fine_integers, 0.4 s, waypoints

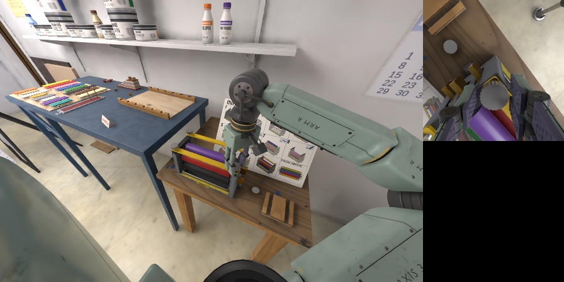R 530 139 1005, 0 0 -100, -85 53 0, 36. Base. Head 32 39. Camera 228 45 1355, 65 41 -64, 53 -85 0
53013,13855,100513,15289,-27434,-8,3581,0,0,0,5582,6890

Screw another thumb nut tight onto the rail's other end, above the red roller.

53023,13891,100454,18024,-25722,-39,3583,5,5,0,5493,6890
